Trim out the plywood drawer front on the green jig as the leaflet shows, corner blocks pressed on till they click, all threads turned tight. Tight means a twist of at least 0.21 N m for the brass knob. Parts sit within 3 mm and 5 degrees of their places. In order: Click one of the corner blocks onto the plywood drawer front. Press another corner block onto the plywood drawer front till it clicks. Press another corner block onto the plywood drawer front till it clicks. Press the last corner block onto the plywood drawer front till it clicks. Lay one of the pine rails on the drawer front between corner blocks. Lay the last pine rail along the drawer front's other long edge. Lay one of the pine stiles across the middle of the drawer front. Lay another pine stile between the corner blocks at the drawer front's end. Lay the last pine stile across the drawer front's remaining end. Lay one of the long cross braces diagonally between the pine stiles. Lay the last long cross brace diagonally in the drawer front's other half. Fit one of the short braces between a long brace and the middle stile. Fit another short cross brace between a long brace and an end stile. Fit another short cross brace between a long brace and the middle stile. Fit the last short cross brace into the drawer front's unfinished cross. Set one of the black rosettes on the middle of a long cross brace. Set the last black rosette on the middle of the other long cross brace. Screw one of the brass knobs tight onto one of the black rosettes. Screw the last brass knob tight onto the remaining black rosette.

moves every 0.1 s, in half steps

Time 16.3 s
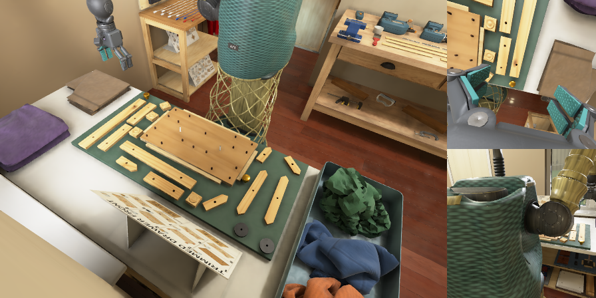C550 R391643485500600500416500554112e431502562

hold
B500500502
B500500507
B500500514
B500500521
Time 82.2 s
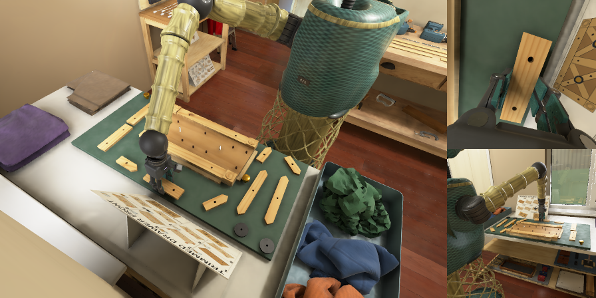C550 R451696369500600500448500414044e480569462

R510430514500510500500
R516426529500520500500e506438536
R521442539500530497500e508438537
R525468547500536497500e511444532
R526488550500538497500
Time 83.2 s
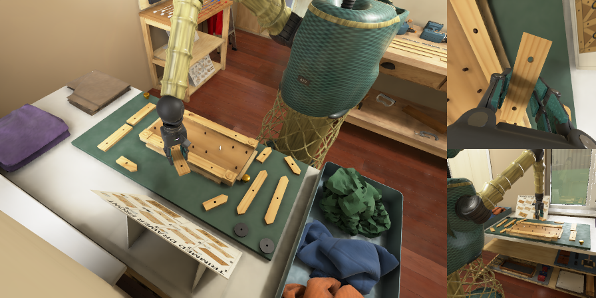C550 R464682392501600497409499459044e488541475

R526498550498538499500
R526498550498536499500
R529500550500538500500
R527500548500538500500
R526498550498538499500
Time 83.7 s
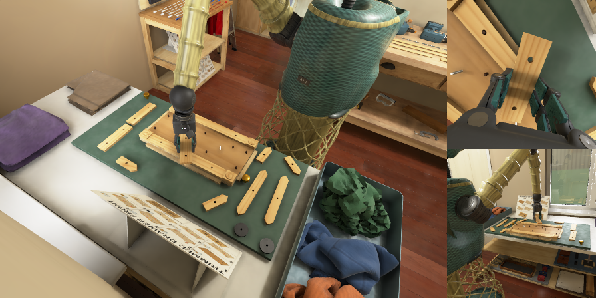C550 R472682405500600495400499494044e496530477

R528498551498536499500
R526498550500536500500
R527500548500538500500
R529502550500538500500
R527502548498536499500
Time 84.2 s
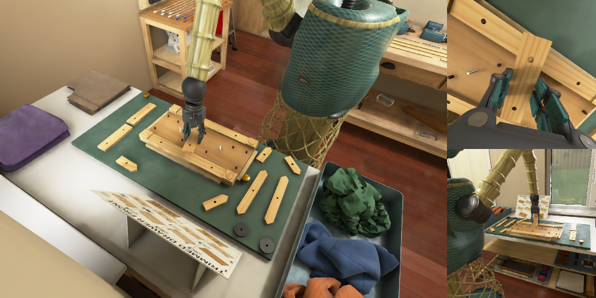C550 R479682419498600494404500529044e506521477

R524506546497534500500
R521510539499530502500
R516516529502522501500
R511520520500514500500
R505514511500508500500
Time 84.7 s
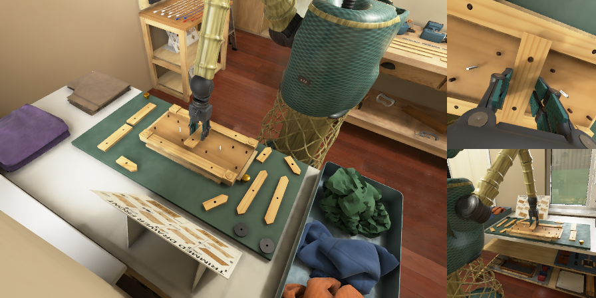C550 R483685427496600493413500549044e512518474

hold
hold
R503500500
hold
R500510500
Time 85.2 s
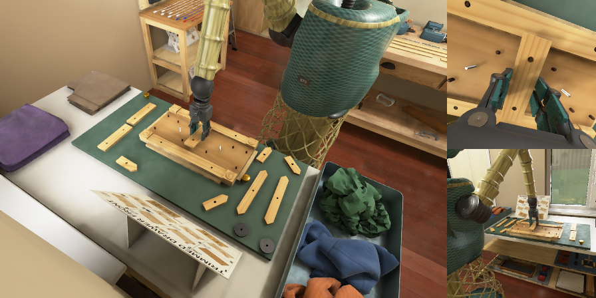C550 R484686427496600493413499550044e513519473

R501520498
R501522498
R500518500
R502510504
R504504505501500498500
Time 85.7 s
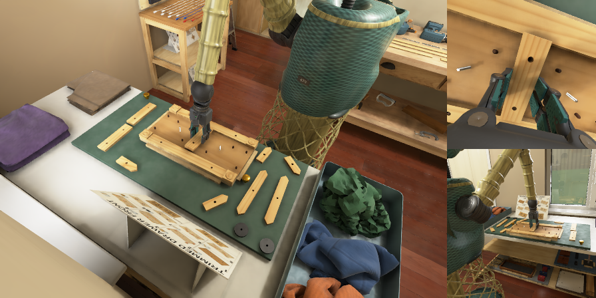C550 R484691428496600493413500550044e511522470

R502506501508500496500
R501512498513500492500
R500514497510500492500
R500514497504500498500
R501510498
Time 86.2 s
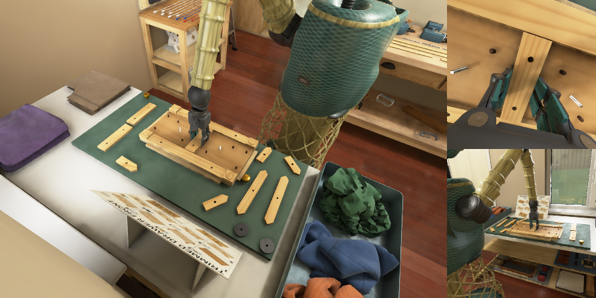C550 R484694427500600501413500550044e509525467

R501506498
hold
hold
hold
R500500500500500500510
